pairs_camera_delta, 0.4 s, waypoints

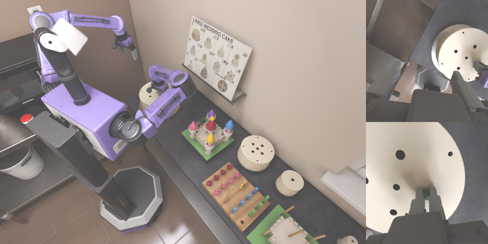R -138 -173 1321, 6 54 84, 88 37 -30, 12. L -332 -416 1241, 9 51 85, 85 41 -34, 94. Base. Camera 1073, -2 -61 -79

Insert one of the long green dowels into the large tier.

R: position x=+0 y=+0 z=+0 grip=+13 | L: position x=+0 y=+0 z=+0 | base forward=+0 left=+0 turn_left=+0.0
